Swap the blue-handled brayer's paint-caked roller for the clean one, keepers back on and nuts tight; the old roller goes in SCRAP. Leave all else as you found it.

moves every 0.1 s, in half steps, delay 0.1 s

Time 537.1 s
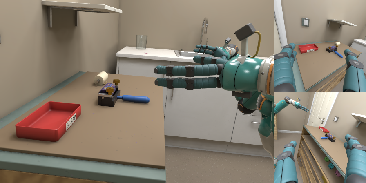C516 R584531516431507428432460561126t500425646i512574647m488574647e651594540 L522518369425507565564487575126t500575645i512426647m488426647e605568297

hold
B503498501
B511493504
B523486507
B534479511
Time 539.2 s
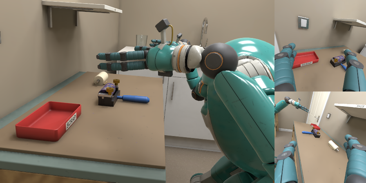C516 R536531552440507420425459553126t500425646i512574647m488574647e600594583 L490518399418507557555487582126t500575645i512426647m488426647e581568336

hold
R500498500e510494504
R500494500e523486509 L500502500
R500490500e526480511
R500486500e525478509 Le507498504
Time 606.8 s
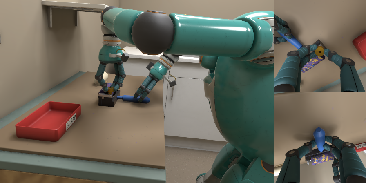C516 R506566464444582488490479403018t500481645i512518646m488515645e528499543 L478554451500600500441500420016t500518645i512485646m488484646e506503382

L500500500499388502500t500501500i500499500m500499500
L500500500499428502500t500502500i500498500m500498500
L500500500t500503500i500496500m500497500
Lt500503500i500496500m500496500
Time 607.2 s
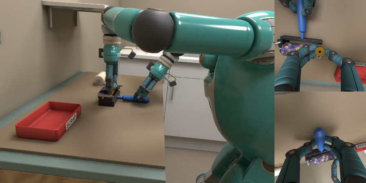C516 R506566464444582488490479403018t500481645i512519646m488515645e528499543 L478554451500600500502500400021t500520645i512483646m488482647e506502382

hold
L500500500500508500500i500497500m500497500
L500500500501550498500t500501500m500498500
L500500500501594498500t500501500i500498500
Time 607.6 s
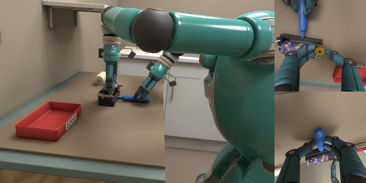C516 R506566464444582488490479403018t500481645i512519646m488515645e528499543 L478554451500600500496500400027t500522645i512479646m488478647e506502382

L500500500500616500500
L499500502500620500500
L499500502501620498500t500501500
L499500502501620498500
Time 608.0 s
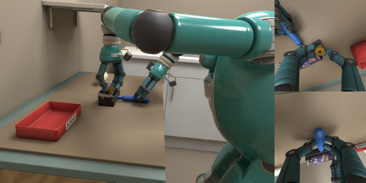C516 R506566464444582488490479403018t500481645i512519646m488515645e528499543 L478554451500600500422500437029t500523645i512477646m488477647e506503382

L499500502500622500500
L499500502502622501500
L499500502502620501500
L500500500500620500500
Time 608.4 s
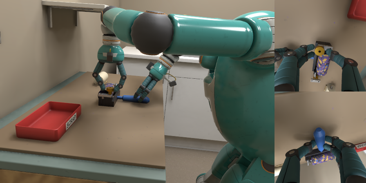C516 R506566464444582488490479403018t500481645i512519646m488515645e528499543 L478554452500600500402500522030t500524645i512477646m488477647e506504382

L502500501500620500500e499494502
L502500501501620498500
L502500501501620498500
L502500501500622500500
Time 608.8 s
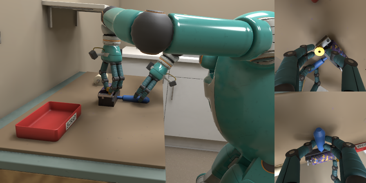C516 R506566464444582488490479403018t500481645i512519646m488515645e528499543 L478554452500600500456500590030t500524645i512477646m488477647e506503383

L502500501500622500500
L503500499500620500500
L501500498501620498500
L501500498501620498500
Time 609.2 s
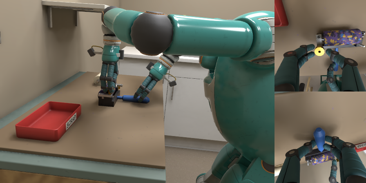C516 R506566464444582488490479403018t500481645i512519646m488515645e528499543 L478554452500600500543500590030t500524645i512477646m488477647e506504383

L500500500501620498500
L500500500500620500500t500497500i500503500m500504500
L501500498502622501500t500496500i500504500m500505500
L501500498501622498500m500505500
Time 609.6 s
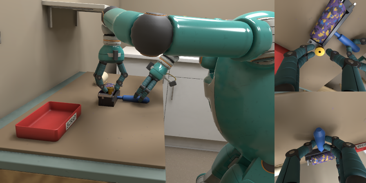C516 R506566464444582488490479403018t500481645i512519646m488515645e528499543 L478554452500600500597500523027t500523645i512479646m488479647e506505382

L501500498501620498500t500496501i500504501m500505500
L500500500500604500500t500496501i500504501m500501500e501494498
L500502500500522500500t500499500i500500499m500501500
L500500500500432500500t500496498i500504498m500505498
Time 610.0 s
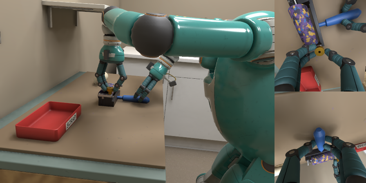C516 R506566464444582488490479403018t500481645i512519646m488515645e528499543 L478554451500600500586500449020t500519646i512482647m488482647e506504382

L499500502500388500500t500491496i500507497m500509497
L499500502499380502500t500492496i500505498m500508497
L499498502499378502500t500491497i500505499m500509498
L499498502500378500500i500505499
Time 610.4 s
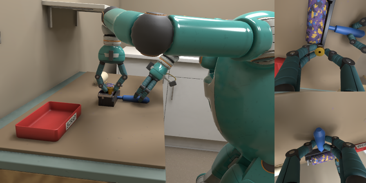C516 R506566464444582488490479403018t500481645i512519646m488515645e528499543 L478554451500600500596500526019t500519645i512483646m488483647e506504382

L499498502500380500500
L499500502500380500500m500508497
L499500502499378502500
L500500500499378502500m500509497e500492500
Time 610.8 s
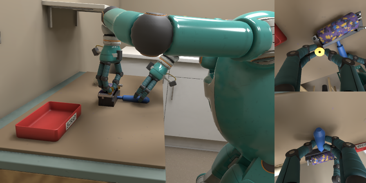C516 R506566464444582488490479403018t500481645i512519646m488515645e528499543 L478554452500600500539500592018t500519645i512484646m488483647e506504383

L500498500500380500500t500490496i500506498
L498498499500380500500t500491497i500505499
L498500499500380500500
L498500499500378500500
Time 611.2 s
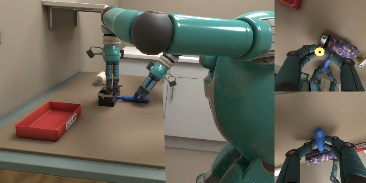C516 R506566464444582488490479403018t500481645i512519646m488515645e528499543 L478554452500600500453500588018t500518645i512483646m488483647e506504383

L498500499500378500500i500505498
L500500500497378501500
L500498500497380501500
L500498500500380500500
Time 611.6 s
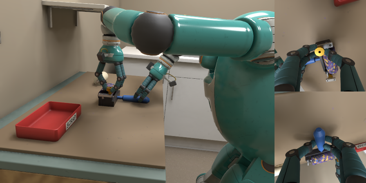C516 R506566464444582488490479403018t500481645i512519646m488515645e528499543 L478554451500600500402500518018t500519645i512484646m488483647e506504383

L501500498502380501500e502492497
L501500498499378502500
L501498498497378501500t500489496i500506498m500510496
L501502498500380500500t500488495i500507498m500511496
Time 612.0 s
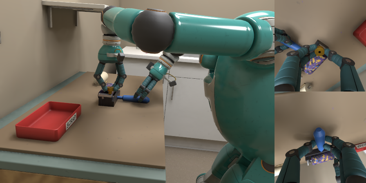C516 R506566464444582488490479403018t500481645i512519646m488515645e528499543 L478554451500600500425500434018t500519645i512483646m488483647e506502382

L501500498500380500500t500487495
L501500498500386500500i500508497
L500500500500428500500t500488495
L500500500500474500500
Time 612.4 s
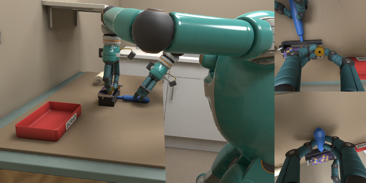C516 R506566464444582488490479403018t500481645i512519646m488515645e528499543 L478554451500600500498500400018t500518645i512483646m488483647e506503382

Lt500490496i500506498m500510496
Lt500492497i500504499m500509497
L500498500
L500494500
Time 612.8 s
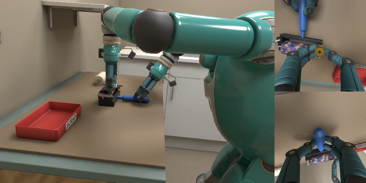C516 R506566464444582488490479403018t500481645i512519646m488515645e528499543 L478554451500600500503500400018t500518645i512483646m488483647e506502382

L500490500
L500490500
L500490500
L500488500
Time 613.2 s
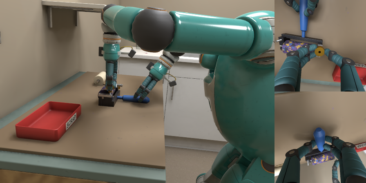C516 R506566464444582488490479403018t500481645i512519646m488515645e528499543 L478552451500600500502500400018t500518645i512483646m488483647e506502382

L500488500
hold
hold
hold
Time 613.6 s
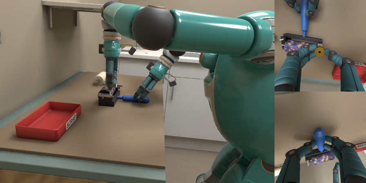C516 R506566464444582488490479403018t500481645i512519646m488515645e528499543 L478550451500600500502500400018t500518645i512483646m488483647e506501382

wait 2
L497500489500510500500
L494500480500522500500
L493500470500534500500
L491500461500544500500
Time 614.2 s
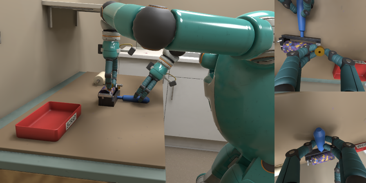C516 R506566464444582488490479403018t500481645i512519646m488515645e528499543 L477550448500600500491500400018t500518645i512483646m488483647e507501379

L489500453500552500500
L489500453500556500500
L489508460500556500500
L493520470500552500500
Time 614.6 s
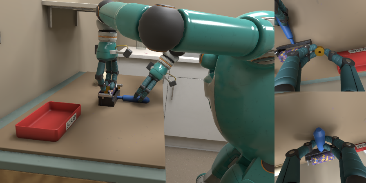C516 R506566464444582488490479403018t500481645i512519646m488515645e528499543 L475550439500600500454500411018t500518645i512483646m488483647e510501373

L495536481500550500500
L498546492500550500500
L500548500500544500500
L502542501500536500500
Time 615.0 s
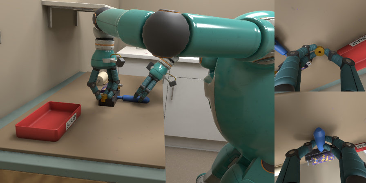C516 R506566464444582488490479403018t500481645i512519646m488515645e528499543 L474559435500600500425500434018t500518645i512483646m488483647e511505371

L500530500500524500500
L500520500500514500500
L500514500500506500500
L500512500t500493498i500504499m500506498
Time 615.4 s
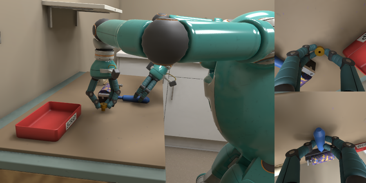C516 R506566464444582488490479403018t500481645i512519646m488515645e528499543 L474565436500600500415500447018t500518645i512483646m488483647e511507371

Lt500498499i500501499m500502499
Lt500501500i500499500m500499500
Lt500502500i500498500m500498500
Lt500503500i500496500m500497500
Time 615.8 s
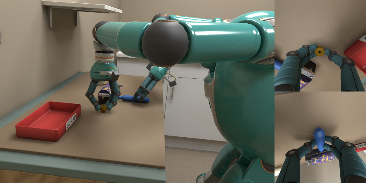C516 R506566464444582488490479403018t500481645i512519646m488515645e528499543 L474566436500600500415500447021t500520645i512482646m488482647e511508371

Lt500504500i500495500m500496500
Lt500505500i500494500m500494500
hold
L500500500
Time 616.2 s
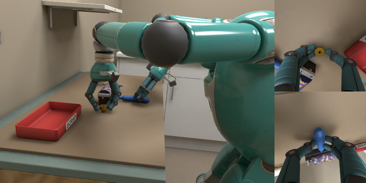C516 R506566464444582488490479403018t500481645i512519646m488515645e528499543 L474566435500600500415500447031t500525645i512477646m488477647e511508371

hold
hold
hold
L500484500
L500468500
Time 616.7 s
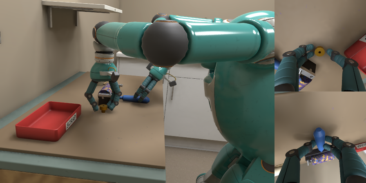C516 R506566464444582488490479403018t500481645i512519646m488515645e528499543 L474565435500600500415500447034t500526645i512475646m488475647e511507371

L500454500
L499448502500502500500t500504500i500496500m500496499
L499454506500510500500t500512500i500488500m500488499e497472505
L498468511500518500500m500489500
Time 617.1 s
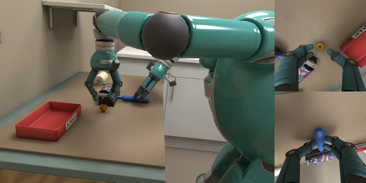C516 R506566464444582488490479403018t500481645i512519646m488515645e528499543 L474555436500600500413500450042t500530645i512471646m488471646e511502371

L498484515500528500500
L498494522500536500500
L497498531500548500500
L497500536500558500500m500499500
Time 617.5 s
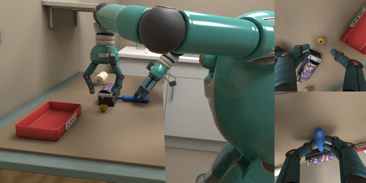C516 R506566464444582488490479403018t500481645i512519646m488515645e528499543 L473552441500600500403500475057t500538645i512464646m488464647e509502375

L497502536500558500500
L497502536501556498500
L498502529500548500500
L500502523500538500500
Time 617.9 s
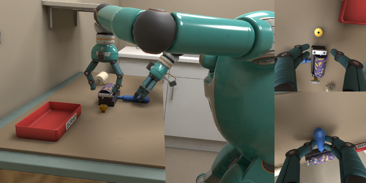C516 R506566464444582488490479403018t500481645i512519646m488515645e528499543 L473553448500600500401500516057t500538645i512464646m488463647e506503382

L499500516500526500500
L499500509500516500500
Ri500489497
L499502502
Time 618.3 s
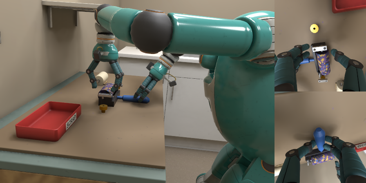C516 R506566464444582488490479403018t500481645i512519646m488515645e528499543 L473553451500600500404500529057t500538645i512464646m488463647e505503384

hold
L500500500
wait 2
L500512500
L500524500
Rt500512496i500488496m500495499 L503528499500502500500
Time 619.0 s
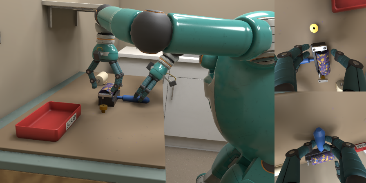C516 R506566464445582488490479403018t500481645i512519646m488515645e528499543 L473554451500600500404500529057t500538645i512464646m488463647e505504384

L503524499
L500520500
L500518500
L498510499
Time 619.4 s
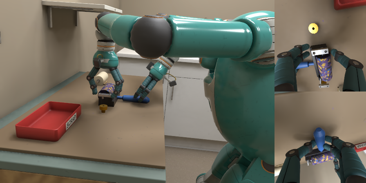C516 R506566464444582488490479403018t500482645i512519646m488515645e528499543 L473559451500600500405500530057t500538645i512464646m488463647e505506383

L500504500
hold
L500500500t500496500i500504500m500504500
Lt500488500i500512500m500512500
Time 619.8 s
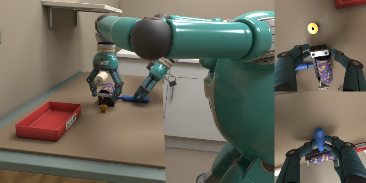C516 R506566464444582488490479403018t500482645i512519646m488515645e528499543 L473560451500600500405500530056t500537645i512464646m488464647e505507383

Lt500488500m500512500
Lt500499500i500501500m500501500
Lt500499499i500499500m500503499
Lt500494498i500502499m500506498
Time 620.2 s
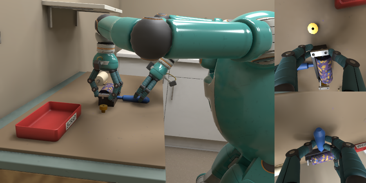C516 R506566464444582488490479403018t500482645i512519646m488515645e528499543 L473560451500600500405500530044t500531645i512471646m488468647e505507383

Lt500490497i500506498m500509497
Lm500509498
Lt500489498i500506499m500512498
hold
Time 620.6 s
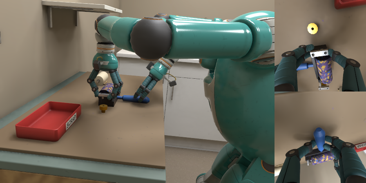C516 R506566464444582488490479403018t500482645i512519646m488515645e528499543 L473560451500600500404500530038t500528645i512477645m488468646e505507383

Lm500513498
Rt500509497i500491497m500496499 L500498500i500502500m500514497
Rt500503499i500497499m500499500 L500492500
Rt500499500i500501500m500501500 L500484500
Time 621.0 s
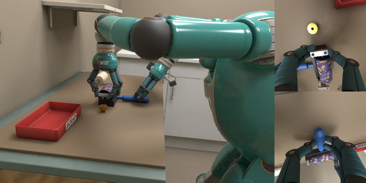C516 R506566464444582488490479403019t500481645i512519647m488515646e528499543 L473560451500600500405500530036t500527645i512480645m488468647e505506383

Rt500498500i500502500m500502500 L500480500
Rt500497500i500503500m500504500 L500480500
Rt500496500i500504500m500505500 L500482500
Rt500492500i500507500m500510501 L500484500
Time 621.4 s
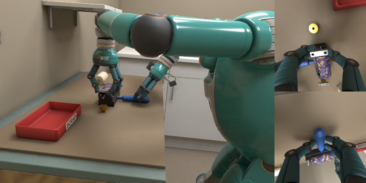C516 R506566464445582488490479403025t500478646i512522647m488518646e528499543 L473556451500600500405500530036t500527645i512481645m488468647e505504384

Ri500505500 L500490500
Rt500496500
hold
Rm500502500
hold
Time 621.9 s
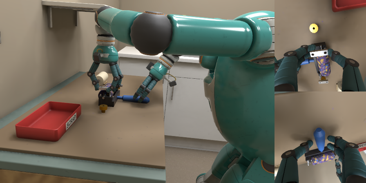C516 R506566464445582488490479403038t500472646i512527647m488527646e528499543 L473554451500600500405500530036t500527645i512481645m488468647e505504384

hold
L501500484
L501500468
L502500452
L501502444
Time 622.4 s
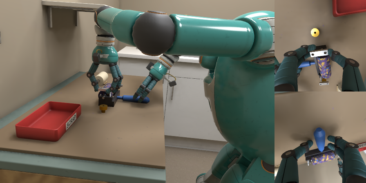C516 R506566464445582488490479403039t500472646i512527647m488528646e528499543 L473554445500600500405500530036t500527645i512481645m488468647e507503378

L502508447
L501516456
L502526471
L501534487
